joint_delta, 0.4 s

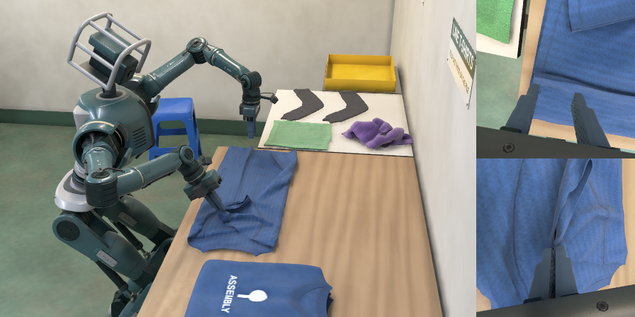R joints 111 74 -111 135 -118 72 -18, 430 -281 854, 54 -4 -84, 84 -9 54, 3. L joints 123 36 -123 92 -64 78 40, 494 200 895, 0 -1 -100, -10 -100 1, 40. Torso joints 248. Base. Camera 662 -1841 1836, -10 88 -46, 100 10 -2

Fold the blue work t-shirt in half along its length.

R500500500500500500500498 L474479522457496513386497 B500500500
